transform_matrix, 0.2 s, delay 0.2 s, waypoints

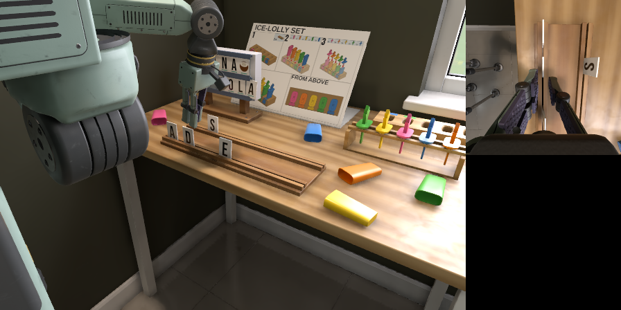R 555 275 107, -3 25 -97, 98 22 2, 17. Camera 123 -398 426, 56 68 -48, 76 -65 -2
matrix: -0.217 0.976 -0.034 0.555 0.943 0.219 0.250 0.275 0.252 0.022 -0.968 0.107; gripper: 0.017

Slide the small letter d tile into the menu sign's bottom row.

matrix: -0.217 0.975 -0.051 0.554 0.942 0.223 0.250 0.275 0.255 0.006 -0.967 0.094
